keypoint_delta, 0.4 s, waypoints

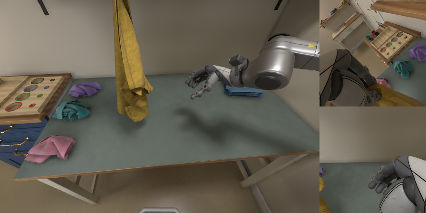R 120 314 396, -68 73 0, 0 0 100, 60, tips 12 13 134, 25 88 136, 6 89 135, -11 89 131. L -91 19 379, 0 100 0, 100 0 -8, 0, tips 19 -51 131, 23 -66 136, 5 -59 135, -12 -55 131. Base. Head 0 46. Camera 1346, 0 72 69, 100 0 0

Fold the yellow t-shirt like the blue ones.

R497500496494495505494495496t500503500i500498500m500497500r500498500 L500500500t503473484i498527488m500510495r500500500 B500500500
